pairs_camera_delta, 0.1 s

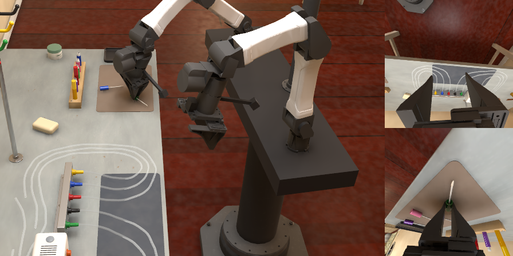R -197 -111 1971, -35 50 79, -71 41 -58, 14. L 42 24 1526, -32 79 52, 30 61 -74, 75. Camera 1163, 5 -78 -62

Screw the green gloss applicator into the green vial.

R: position x=-2 y=+1 z=-1 rotation rx=-0.4 ry=-0.2 rz=+0.4 grip=+18 | L: position x=+0 y=+0 z=+0 rotation rx=+0.0 ry=+0.0 rz=-0.1
